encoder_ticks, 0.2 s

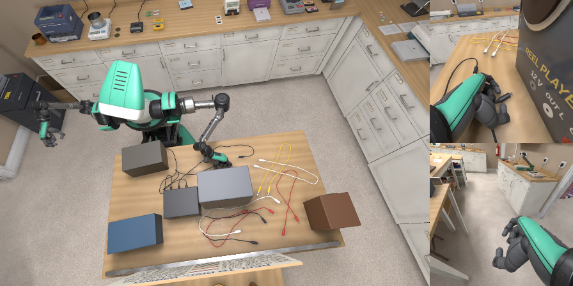R joints 145 140 -64 131 107 -99 38, 252 -459 140, 29 39 -87, 82 -57 1, 17, tips 17 25 106, 17 69 107, 6 44 74, -10 40 66, -22 39 60. L joints 127 95 -104 129 44 -96 138, 497 470 -3, 53 5 -85, 12 -99 2, 14, tips 17 -27 107, 17 -68 107, 7 -43 74, -10 -40 66, -22 -39 59. Torso joints 104. Base. Camera 835 443 1110, -43 0 -90, 11 99 -5
3700,3641,1319,3544,3265,923,2482,17,17,25,106,17,69,107,6,44,74,-10,40,66,-22,39,60,3493,3132,860,3516,2554,954,3617,14,17,-27,107,17,-68,107,7,-43,74,-10,-40,66,-22,-39,59,104,0,0,2048

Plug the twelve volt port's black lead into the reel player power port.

3699,3640,1319,3544,3265,924,2483,17,17,25,106,17,69,107,6,44,74,-10,40,66,-22,39,60,3491,3132,858,3514,2553,957,3617,12,17,-29,106,18,-66,108,7,-43,74,-10,-40,66,-21,-39,60,104,0,0,2048
